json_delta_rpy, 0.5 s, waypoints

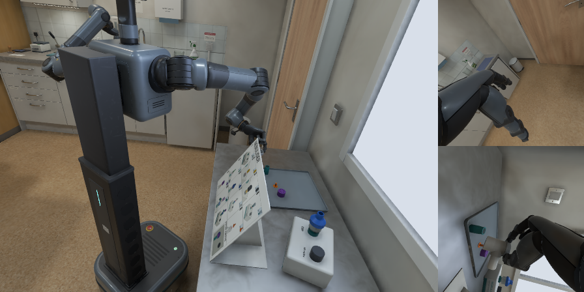R 460 -404 940, -55 -66 -52, 72 -68 11, 12, tips 16 26 123, 25 65 125, 6 45 64, -14 43 57. L 343 493 1264, 0 0 -100, -100 0 0, 96, tips 17 13 122, 29 -106 123, 6 -107 125, -18 -107 121. Base. Camera -500 -783 1526, 72 47 -50, 59 -81 8

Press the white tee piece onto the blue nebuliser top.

{"right": {"position": {"x": -21.1, "y": 99.4, "z": -24.6}, "rotation": {"roll": -16.6, "pitch": 9.4, "yaw": 3.0}, "grip": 0.00, "thumb": {"thumb_x": 3.1, "thumb_y": 13.0, "thumb_z": -2.9}, "index": {"index_x": -1.0, "index_y": -12.0, "index_z": -3.0}, "middle": {"middle_x": 0.0, "middle_y": 0.0, "middle_z": -0.1}, "ring": {"ring_x": 0.1, "ring_y": 0.0, "ring_z": -0.1}}, "left": {"position": {"x": 0.0, "y": 0.4, "z": -0.4}, "rotation": {"roll": -0.1, "pitch": 0.0, "yaw": 0.0}}}
